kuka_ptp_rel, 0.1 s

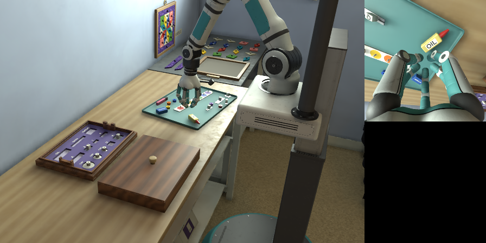R joints 19 31 123 1 26 -69, 465 -136 83, 1 1 -100, 66 75 1, 25, tips 0 -20 146, 19 -7 147, 12 16 146, -12 17 147, -19 -6 146. Torso joints 733. Base. Camera -74 1402 866, 30 -83 -48, -93 -37 4

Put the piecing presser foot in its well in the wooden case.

PTP_REL {A1 3.70, A2 0.62, A3 -0.33, A4 -0.08, A5 -0.09, A6 -7.54}
GRIP(25.0)
